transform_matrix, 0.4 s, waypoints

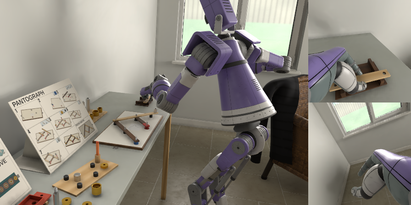R 395 -483 1001, 79 21 -58, 25 -97 0, 19, tips 15 23 124, 15 71 126, 7 44 74, -10 40 66. L 591 -12 852, 26 -47 -84, -87 -48 0, 7, tips 15 -30 124, 16 -62 126, 7 -44 64, -10 -38 58. Base. Camera -681 1350 1422, 63 -71 -30, -74 -68 4
right matrix: 0.559 0.250 0.791 0.395 0.141 -0.968 0.206 -0.483 0.817 -0.004 -0.577 1.001; gripper: 0.019; thumb: 0.015 0.023 0.124; index: 0.015 0.071 0.126; middle: 0.007 0.044 0.074; ring: -0.010 0.040 0.066
left matrix: 0.407 -0.875 0.263 0.591 -0.736 -0.484 -0.474 -0.012 0.542 -0.001 -0.840 0.852; gripper: 0.007; thumb: 0.015 -0.030 0.124; index: 0.016 -0.062 0.126; middle: 0.007 -0.044 0.064; ring: -0.010 -0.038 0.058
base: 0.000 0.000 0.000

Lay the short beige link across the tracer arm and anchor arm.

right index: 0.015 0.071 0.125; middle: 0.007 0.043 0.073
left matrix: 0.407 -0.875 0.263 0.588 -0.736 -0.484 -0.474 -0.012 0.542 -0.001 -0.840 0.890; gripper: 0.000; thumb: 0.016 -0.046 0.120; index: 0.018 -0.045 0.120
